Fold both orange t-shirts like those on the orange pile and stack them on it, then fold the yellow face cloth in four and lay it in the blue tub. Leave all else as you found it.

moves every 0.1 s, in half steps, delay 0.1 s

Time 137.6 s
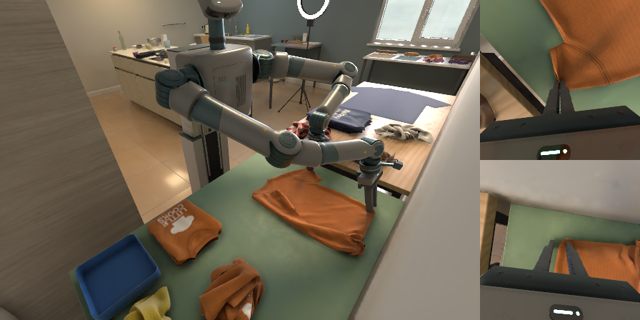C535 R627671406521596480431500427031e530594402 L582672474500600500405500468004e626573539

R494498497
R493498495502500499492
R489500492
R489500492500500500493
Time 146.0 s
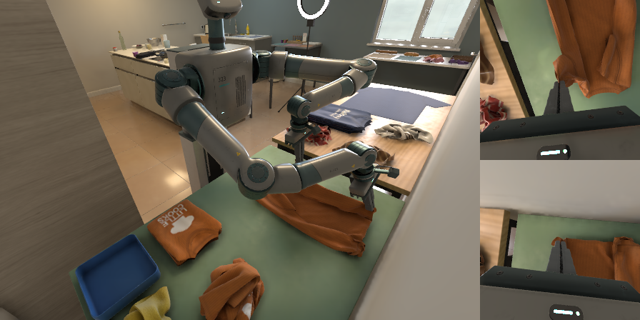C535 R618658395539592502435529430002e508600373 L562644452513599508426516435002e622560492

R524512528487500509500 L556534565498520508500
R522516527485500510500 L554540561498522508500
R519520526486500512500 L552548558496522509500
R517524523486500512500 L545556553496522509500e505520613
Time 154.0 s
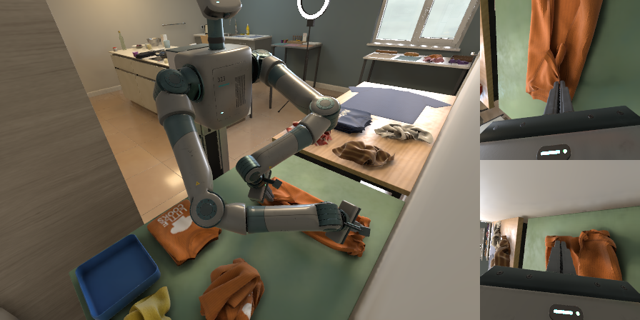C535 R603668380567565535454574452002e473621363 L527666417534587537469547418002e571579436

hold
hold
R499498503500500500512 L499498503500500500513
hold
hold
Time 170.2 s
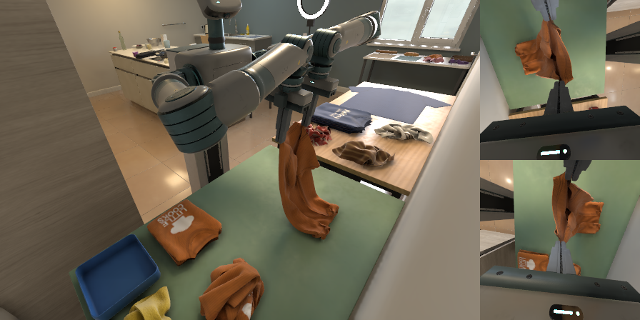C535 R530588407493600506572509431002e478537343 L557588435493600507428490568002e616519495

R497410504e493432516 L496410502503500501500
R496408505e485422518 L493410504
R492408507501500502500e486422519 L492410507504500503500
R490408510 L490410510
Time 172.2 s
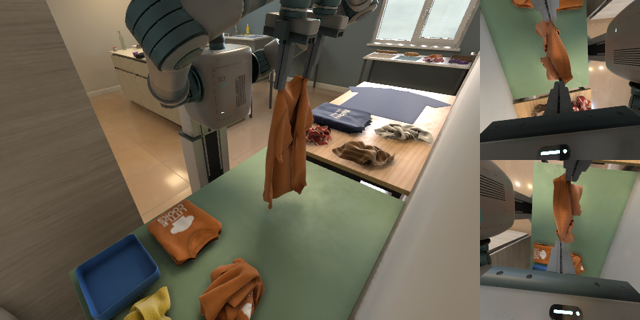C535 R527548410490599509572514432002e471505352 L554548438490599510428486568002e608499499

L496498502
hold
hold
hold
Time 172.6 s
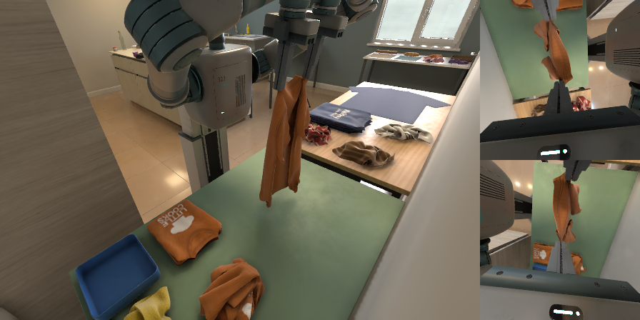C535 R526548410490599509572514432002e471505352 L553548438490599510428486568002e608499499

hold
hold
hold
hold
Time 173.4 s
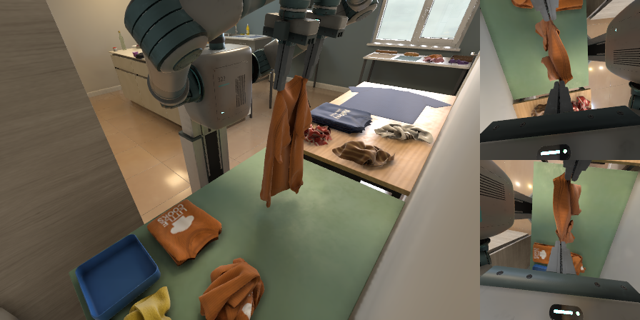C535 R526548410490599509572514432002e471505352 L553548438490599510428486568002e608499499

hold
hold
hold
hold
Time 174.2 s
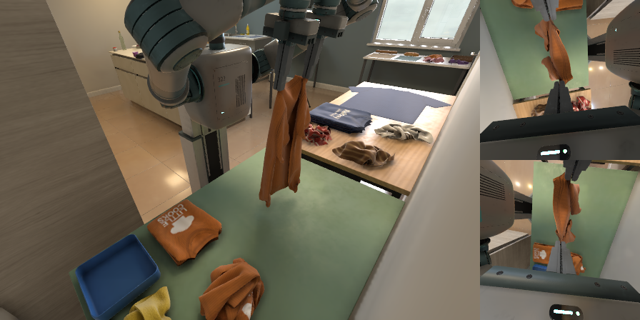C535 R526548410490599509572514432002e471505352 L553548438490599510428486568002e608499499

hold
hold
hold
hold
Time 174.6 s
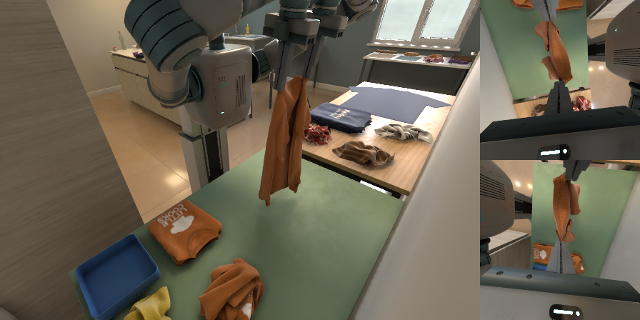C535 R526548410490599509572514432002e471505352 L553548438490599510428486568002e608499499

hold
hold
hold
hold
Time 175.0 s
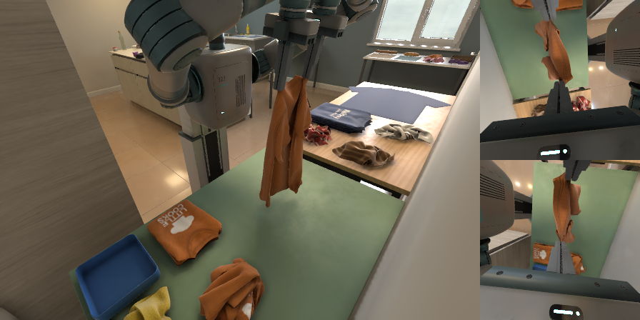C535 R526548410490599509572514432002e471505352 L553548438490599510428486568002e608499499

hold
hold
R511498491 L510498492499500498500
R522496479499500498500e499494503 L522496479498500496500
R541496462498500496500e497486506 L541496462497500495500
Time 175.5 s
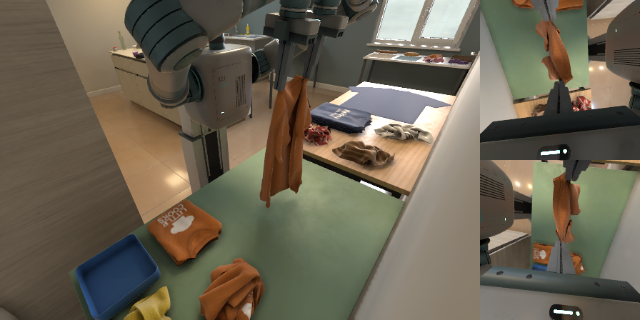C535 R527548409490599509572514432002e471505352 L554548437490599509428486568002e608499499

R553496450496500493500e500486509 L556496448494500494500
R561496441493500492500e505488509 L562496443494500494500
R565496439492500490500e507484512 L565498439493500492500
R566496438492500490500e512486514 L566498441493500492500
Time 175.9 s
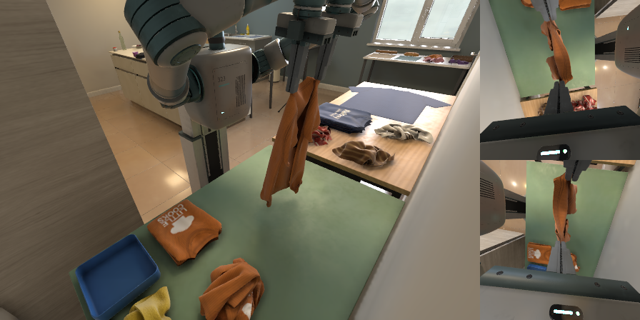C535 R536548401492599508572511431002e471503353 L563548429492599507428489568002e608501497

R566496438492500490500e517494511 L565498439491502491500
R565496436492500490500e524504507 L565498439491502491500e493502479
R564498437492500493500e531510506 L566498438492500490500e486486483
R565498439492500493500e533512507 L566498438493500492500e482484480
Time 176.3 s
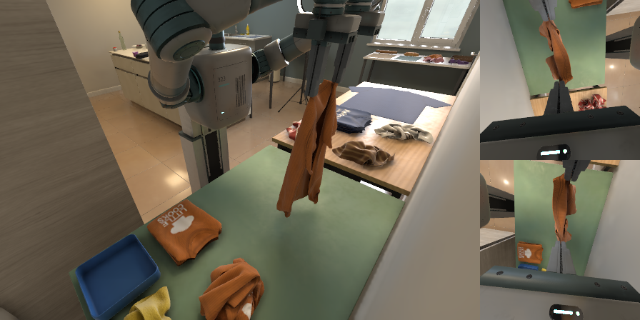C535 R546548391496600504572505431002e473502355 L573548419496600504428495569002e608502493

R565500436493500492500e537512509 L566498438493500492500
R571500434 L569498435
R575502429 L572500433
R579504424e555500529 L577502428
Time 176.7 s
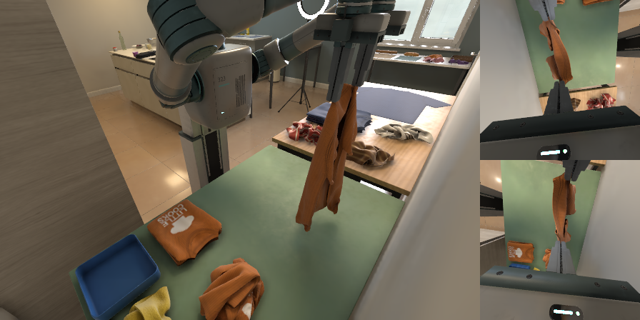C535 R557548381499600502572502431002e478503356 L584548409499600501428499569002e605501489

R582506421e561498535 L578504427
R578506425e563502536 L575508429
R571506434e567514534 L566508438
R554510449 L551512451
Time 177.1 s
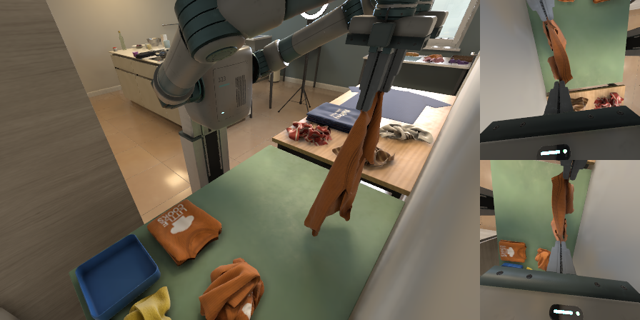C535 R570549368499600502572502431002e487504360 L597549397499600501428499569002e602504480

R537518464 L536518466
R518538483 L516540484
R504560495 L502562499e519532501
R491572509 L488576511e529534516
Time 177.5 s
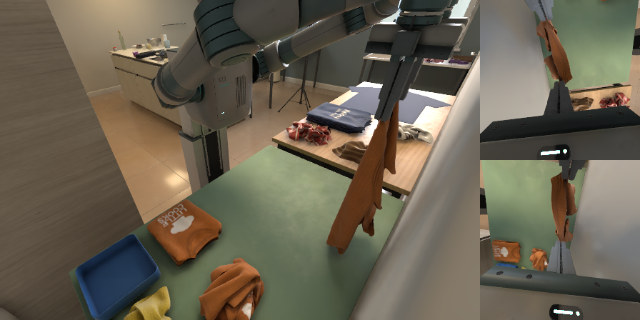C535 R577553362500600501572501431002e494506363 L603553391500600501428499569002e600507474

R481570520 L476572522
R465558535 L459562538
R447546550 L445550553
R437536560e456506470 L436540563
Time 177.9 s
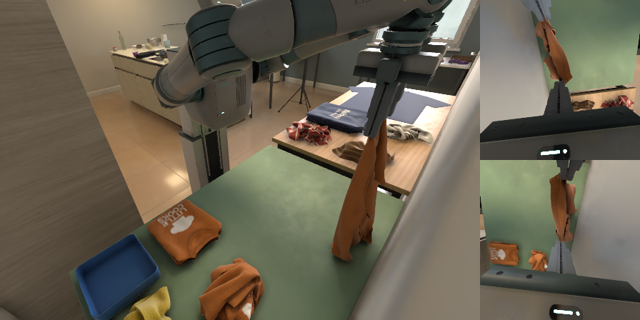C535 R574564365500600500572500431002e490511358 L599565395501600501428500569002e605511478

R433530564 L433534564
R433528564 L432530563e521504543
R434528562 L434530562
R435528561501500502500 L435530561
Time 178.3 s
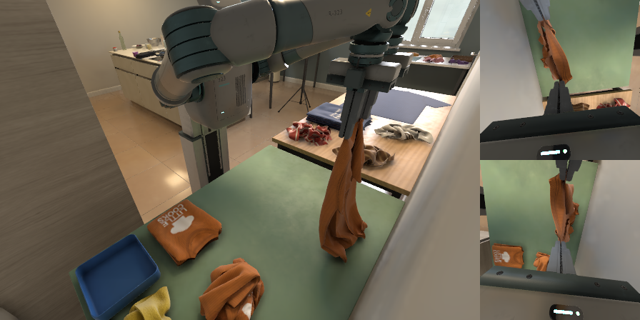C535 R564570375501600500572500431002e482511353 L589571405501600500428501569002e610513485

R439526559 L435532561
R443528554502500504500e477504488 L439536559
R448532551 L441540558502500504500
R453536547505500504500e490522485 L443546554503500505500
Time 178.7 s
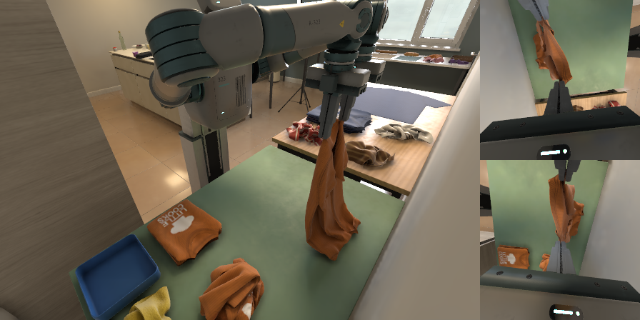C535 R554574384500600500572500431002e477512350 L579576414501600500428500569002e612513491

R457538542505500504500e494530485 L446552551506500506500e517536506
R462540539505500504500 L446558548
R464542538505500504500 L448562547505500504500
R466544537505500504500 L448562547505500504500
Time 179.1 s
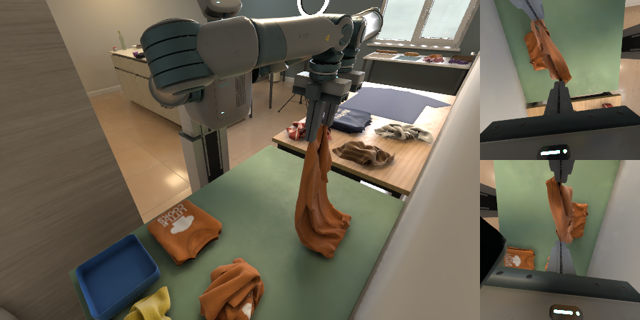C535 R548581390498600502572503431002e475515348 L570585422498600502428497569002e615517493

R464544538505500504500 L448564547506500506500
R464546538506500506500 L447566545
R464548538 L449566544506500506500
R464550538506500506500 L447566545e510534492
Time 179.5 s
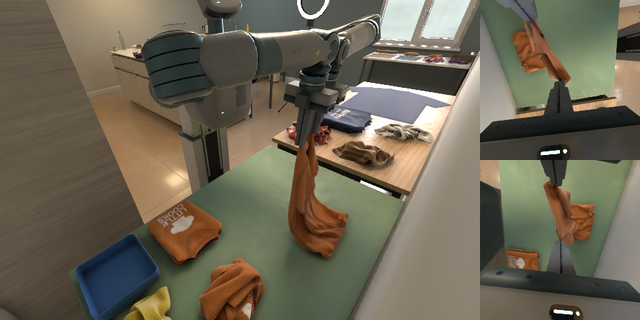C535 R543588396495600505572506431002e474518347 L563595429496600505428494569002e617522493

R462550539506500506500 L448564547506500506500e506530490
R461550542506500506500 L448564547506500506500
R460552543506500506500 L448562547506500506500
R458554544506500506500 L448562547507500508500
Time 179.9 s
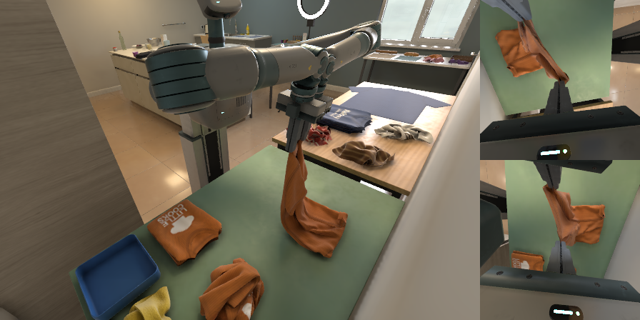C535 R537596402492599507572511431002e475522345 L555606436493599507428490569002e618527491

R458556544507500505500e506528494 L449562544507500508500
R456556545508500507500e509532495 L450562546507500508500
R455558547508500507500 L450564546506500506500
R455558547506500506500 L450564546506500506500
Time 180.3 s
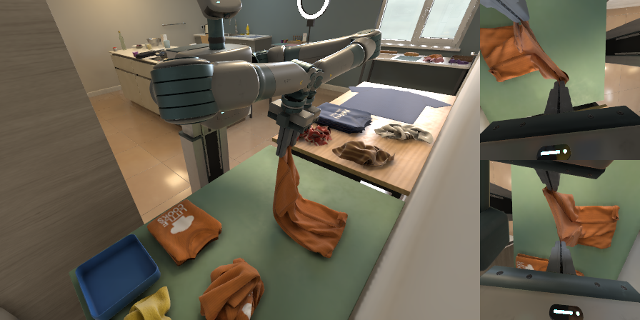C535 R530606409489599511571515432002e476527344 L547616443489599511428485568002e618533488

R455560547506500506500 L449562544506500506500
R459554541506500506500 L455554539506500506500
R466544534 L465544531503500505500
R478526521504500503500 L477528520502500504500
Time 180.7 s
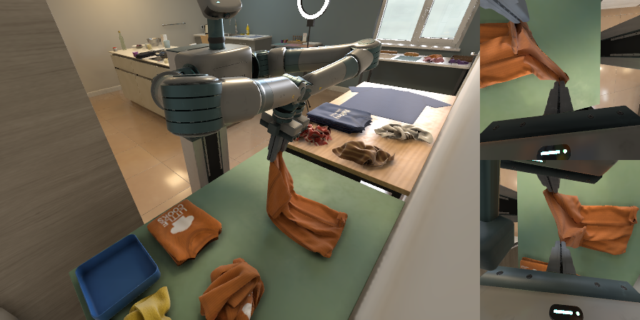C535 R524615416486598514571520432002e478533344 L539626449487598514429481568002e618541485

hold
hold
hold
hold
hold
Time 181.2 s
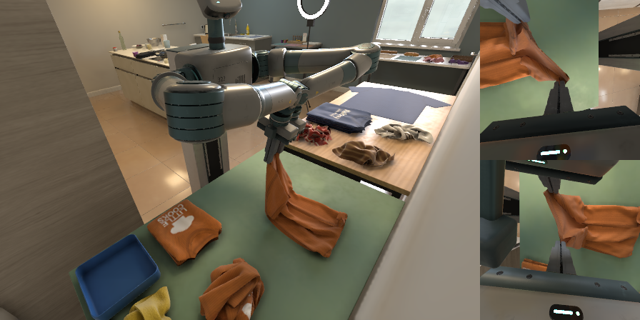C535 R522618418485598515571521433002e479536343 L537629451485598515429479567002e618545483

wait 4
R491510509501500502500 L491510509501500502500
R483522519502500504500 L481522520503500505500
R469538531505500504500 L467540532507500508500
R461548537506500506500 L456552540508500510500
R455556543507500508500 L452560545509500509500
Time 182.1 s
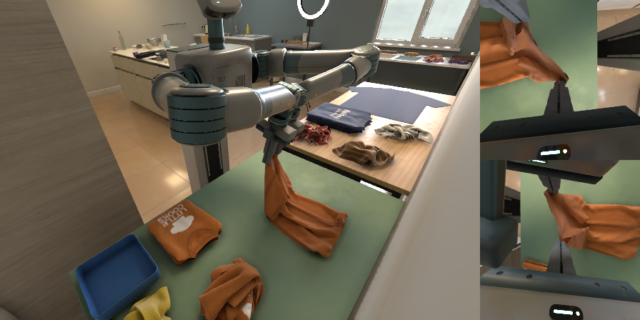C535 R520620419484597516570523433002e480538343 L535632453484597516430477567002e618548483

R453558544507500508500e517548502 L451562548509500509500e491562484
R452560545507500508500e517550502 L452560545508500510500
R454560546508500507500e516554505 L453560544509500511500
R452562545508500507500 L455560543509500511500
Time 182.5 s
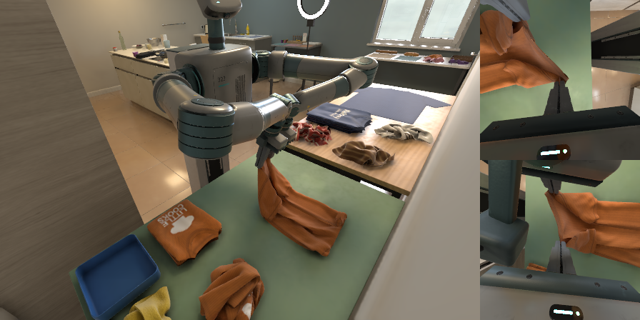C535 R513630426480596519569528434002e483545344 L528641460479596521431471566002e617557480

R454562546508500507500 L457560542509500511500
R452562542507500508500 L460560540509500509500
R453562544507500508500 L461560537507500508500
R451562543507500508500 L461560537507500508500
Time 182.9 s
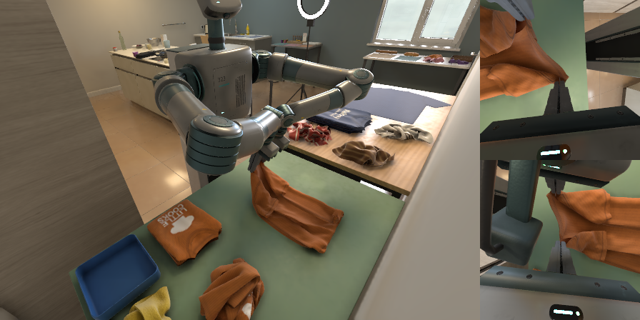C535 R506640433476594523568533435002e485555344 L521651466473593525433463564002e615569479

R451562543508500507500 L462560539507500508500
R452564540508500507500 L466558537507500508500
R453564539508500507500 L470554533507500508500
R454566537506500506500 L478548526506500506500
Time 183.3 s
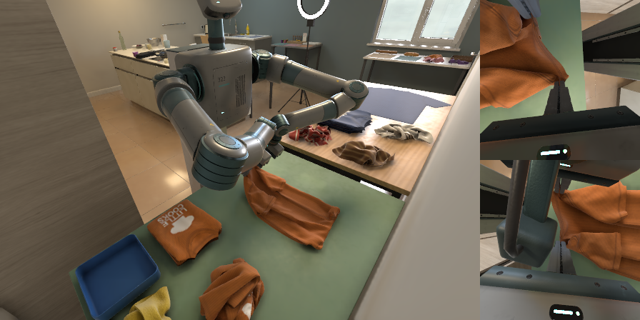C535 R498650439472592527567539436002e487566346 L516661472470591529434458563002e613580480

R456568536506500506500 L486540519505500504500
R457570533506500506500 L491532516504500503500
R458570532506500506500e491568512 L494526515504500503500
R464562527506500506500e491558512 L497520511
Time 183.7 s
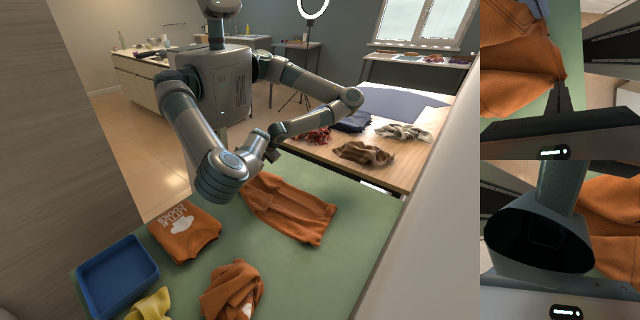C535 R491661445469590530565543438002e486578348 L513668476467589532436454561002e612587481

R470552521e491544509 L499514507
R483532514
hold
hold
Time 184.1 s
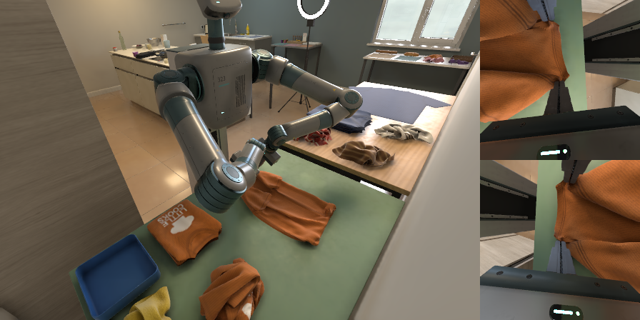C535 R486670448466588532564547439002e485586350 L513671477466588533436453561002e612589483

hold
R498500501
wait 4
R500502500
hold
hold
R498500501
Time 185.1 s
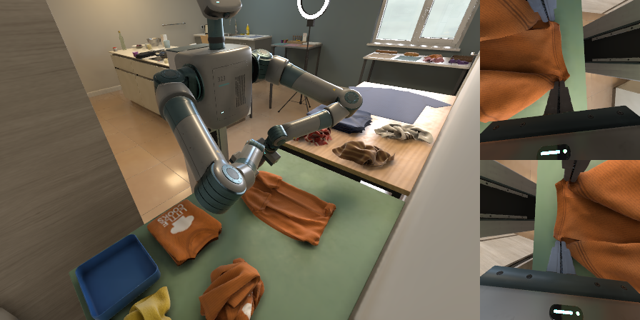C535 R486671449466588532564547439002e485587350 L513671477466588532436453561002e612589483

hold
hold
L498498501500500500500
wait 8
R498500501500500500514 L498500501500500500514
hold
hold
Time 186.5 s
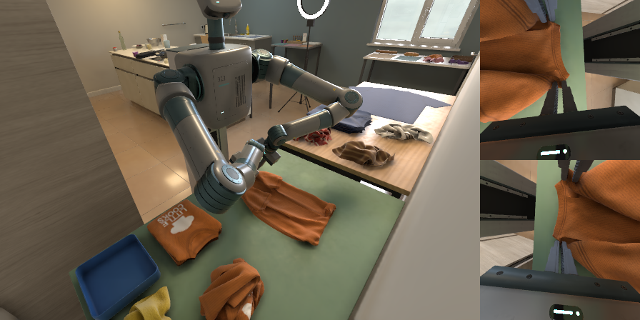C535 R486670449466588533564547439014e485587350 L512670477466588533437453561015e612589483

hold
hold
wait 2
R501486497 L504488500
R503466494500502500521 L509472500499498498521
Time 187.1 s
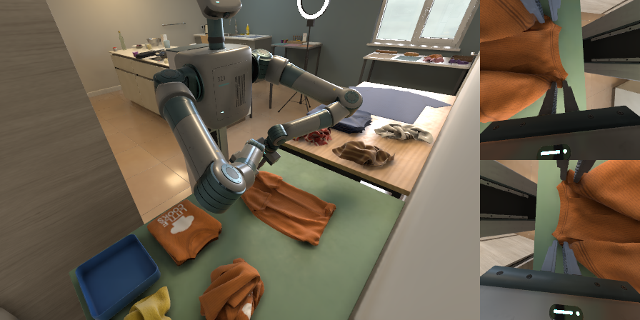C535 R486670449466588532564547439014e485587350 L512670477466588533437453561015e612589483

R507444484497506499500 L516450496499494494500
R511428478492512498500 L521432493498488492500
R512424468489516497500 L526424490498484488500
R513422461485520494500 L533424486497480486500
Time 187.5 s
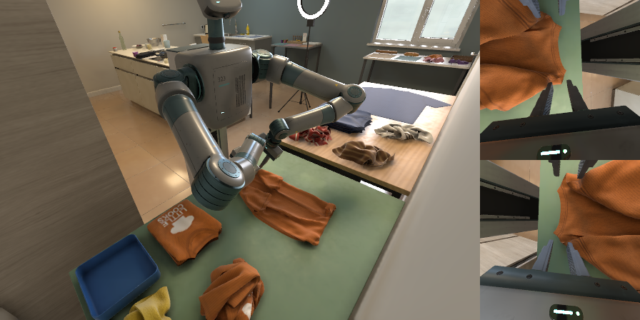C535 R487662446468589532562545436035e484581348 L515663476467589531433455559036e614584483

R513426454484522495500 L539426483496478484500
R516426446484524495500 L544428480495476482500
R516430438484526495500 L549430477495474482500
R519434430485526497500 L553434475495474482500
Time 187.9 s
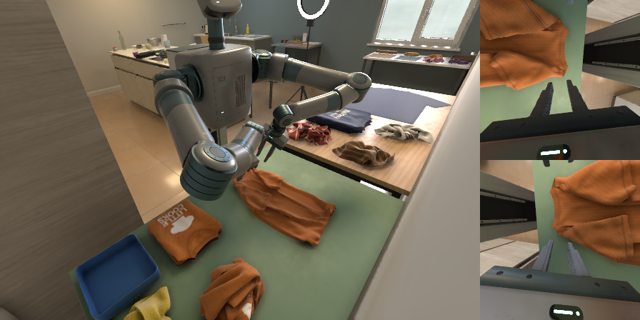C535 R490650438474593528554538425035e481569343 L522651473472593524422463551036e618573485

R519438423482524496500 L558438473498474483500
R521440418482524496500 L563440470498476483500
R519444410482524496500e426420477 L570444466498476483500
R519450403484524495500 L575448463495476482500
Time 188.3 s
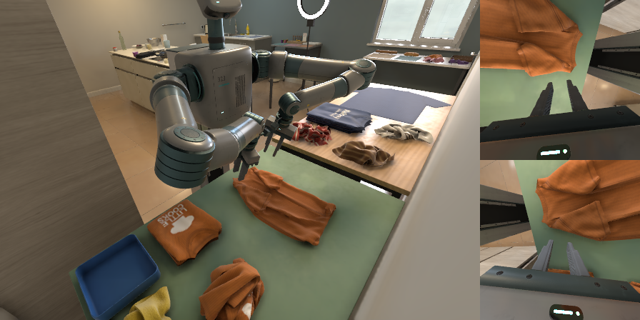C535 R493640426480595522544529415035e471556339 L531641468477596519413471540036e621560489

R522456394483524494500 L581454460495476482500e513432545
R522462392483524494500 L582460457495476482500e513440545
R522470399484522495500 L577468462497478486500e509452541
R517478415487518498500 L564478467498482488500
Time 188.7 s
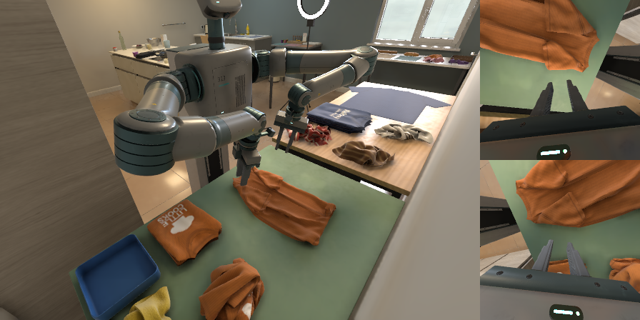C535 R497633409486598516533520408035e457546335 L544634462484598514406481528036e623549497

R512486443 L543486479
hold
R501496490497502499500
hold
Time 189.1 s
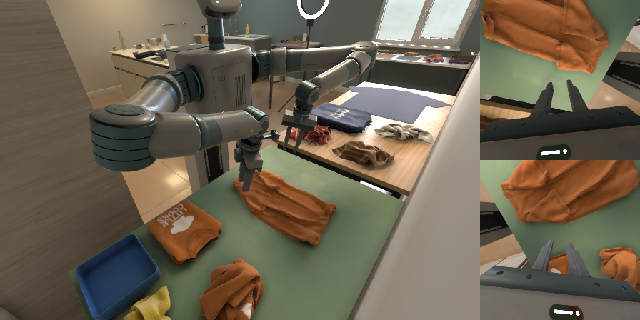C535 R499631400487598513527516405035e449543335 L551632458487598512404485523036e624545500

hold
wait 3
R500498504
hold
hold
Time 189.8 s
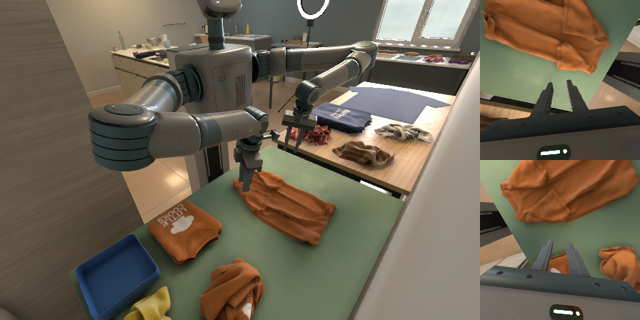C535 R499631400487598512527515405035e449542335 L551632458488598512404485523036e624545500

hold
hold
R516502487497508499500 L504502491499500498476
R535506472496516497500 L510504476496500497500
R561512453494528497500 L520512457495500496500
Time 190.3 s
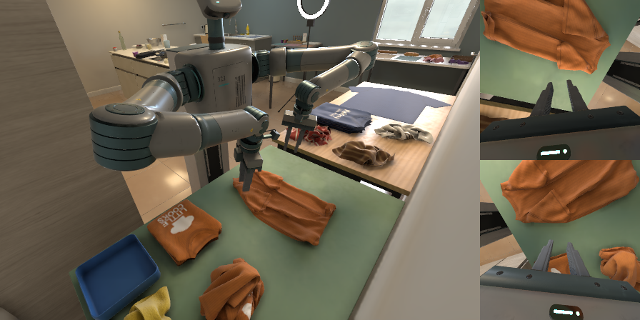C535 R499631400487598512526515405035e449542335 L551632458488598512404485523026e624545500

R576518440494536497500 L525518445494500494500
R587524434491542496500e526508502 L530524438493500492500
R589530433491544496500e534510504 L530528435493500492500
R587534438489546497500 L530532433492500493500
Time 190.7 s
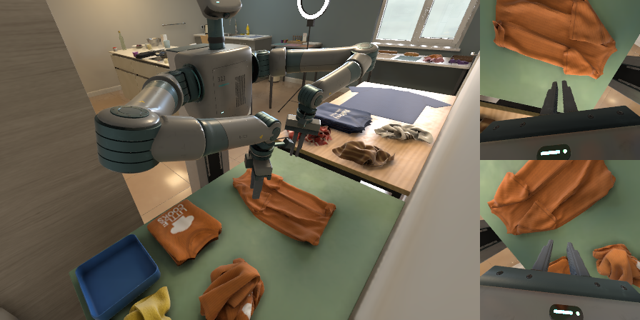C535 R510634391491599511510512401035e451544335 L555634450490599510403488523012e623546497

R584538442490546494500 L528536434492500493500
R582540446488546495500 L526540435492500493500
R581544448490546494500 L527544437492500493500
R579548452490544494500 L525548438493498492500
